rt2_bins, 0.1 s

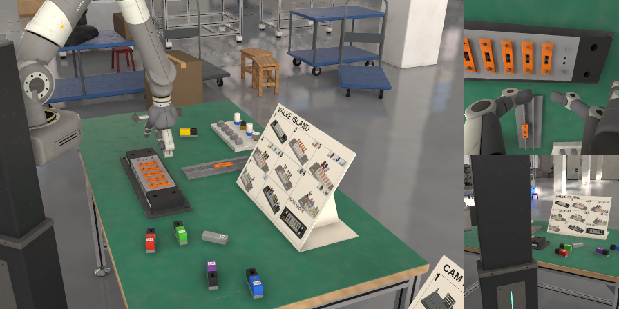R 469 -161 86, 3 4 -100, 72 69 5, 31, tips 0 -28 158, 30 124 157, 0 26 160, -30 121 160. Base. Camera -910 -951 809, 84 33 -42, 37 -93 0

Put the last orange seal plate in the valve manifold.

0 139 109 127 128 128 128 203 128 128 128 128 128 128 128 128 128 128 127 129 128 128 128
